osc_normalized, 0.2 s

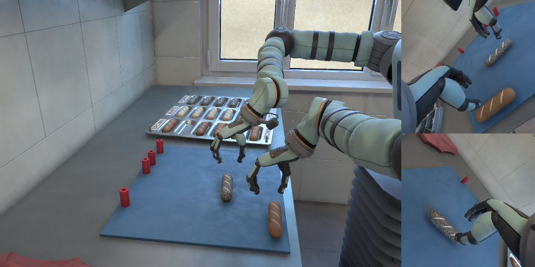R 554 -33 856, -1 0 -100, 100 -3 -1, 40, tips 13 13 105, 18 66 105, 3 66 105. L 474 115 857, 1 0 -100, -100 10 -1, 40, tips 13 -13 104, 18 -65 105, 3 -66 105. Base. Camera 601 783 1270, 3 -92 -39, -100 -3 -1

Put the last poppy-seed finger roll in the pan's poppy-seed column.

[0.034, 0.054, -0.130, -0.003, -0.006, -0.043, 0.00, 0.000, 0.000, 0.000, 0.000, 0.000, 0.000, 0.000, 0.000, 0.000, -0.086, 0.012, -0.129, -0.005, 0.001, -0.051, 0.01, 0.000, 0.000, 0.000, 0.000, 0.000, 0.000, 0.000, 0.000, 0.000, 0.000, 0.000, 0.000]
